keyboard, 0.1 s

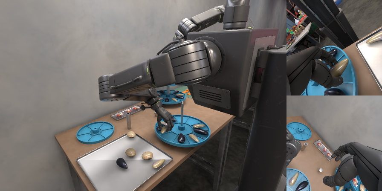R 129 153 876, 0 100 0, -78 0 62, 49, tips 13 9 104, 20 70 105, 5 70 105, -8 34 55, -18 33 50. L 91 471 731, 0 100 0, -83 0 56, 29, tips 12 -19 104, 20 -59 105, 5 -61 105, -8 -34 52, -18 -33 47. Base. Camera 566, -2 35 94, 100 5 0

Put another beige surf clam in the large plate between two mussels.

L> d5 f7 e4 x15
